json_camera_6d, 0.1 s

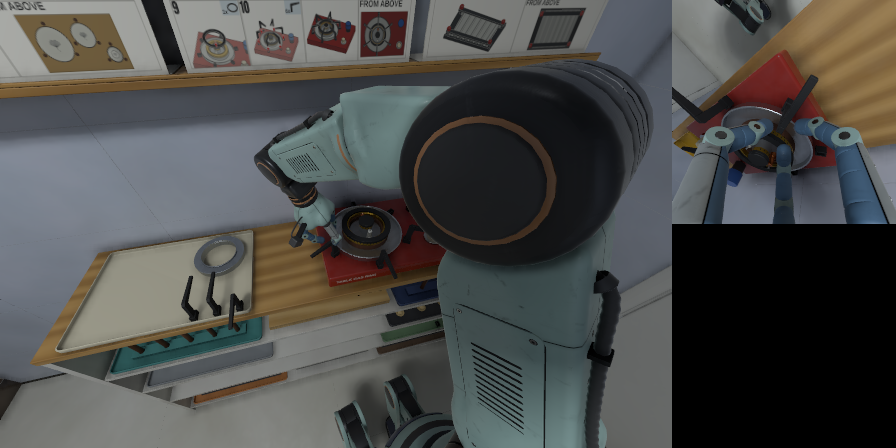R -18 32 603, 31 58 75, -61 -48 63, 29, tips 0 -23 147, 20 11 147, -20 11 147. Base. Head -23 45. Camera 584, 0 -71 -71
{"arm": {"position": [-0.018, 0.032, 0.603], "rotation": [-0.724, 0.657, -0.209, -0.614, -0.477, 0.628], "gripper": 0.029, "thumb": [0.000, -0.023, 0.147], "index": [0.020, 0.011, 0.147], "middle": [-0.020, 0.011, 0.147]}, "base": [0.000, 0.000, 0.000], "head": [-0.395, 0.784]}

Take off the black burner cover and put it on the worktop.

{"arm": {"position": [-0.013, 0.016, 0.588], "rotation": [-0.729, 0.640, -0.243, -0.625, -0.478, 0.618], "gripper": 0.029, "thumb": [0.000, -0.023, 0.147], "index": [0.020, 0.012, 0.146], "middle": [-0.020, 0.011, 0.147]}, "base": [0.000, 0.000, 0.000], "head": [-0.394, 0.784]}
